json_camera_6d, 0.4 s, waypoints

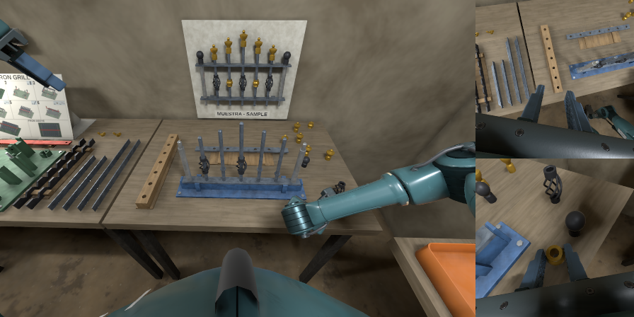R 247 171 602, 53 16 84, 70 48 -53, 30. L -376 -154 370, 19 39 90, 90 31 -32, 33. Base. Head 0 43. Camera 563, 0 -73 -69
{"right": {"position": [0.247, 0.171, 0.602], "rotation": [0.486, -0.862, -0.143, 0.698, 0.482, -0.530], "gripper": 0.030}, "left": {"position": [-0.376, -0.154, 0.370], "rotation": [0.400, -0.869, 0.291, 0.897, 0.306, -0.320], "gripper": 0.033}, "base": [0.000, 0.000, 0.000], "head": [-0.002, 0.755]}

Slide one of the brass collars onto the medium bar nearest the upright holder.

{"right": {"position": [0.246, 0.157, 0.590], "rotation": [0.485, -0.863, -0.141, 0.699, 0.480, -0.531], "gripper": 0.000}, "left": {"position": [-0.376, -0.154, 0.370], "rotation": [0.400, -0.869, 0.291, 0.897, 0.306, -0.320], "gripper": 0.033}, "base": [0.000, 0.000, 0.000], "head": [-0.001, 0.755]}
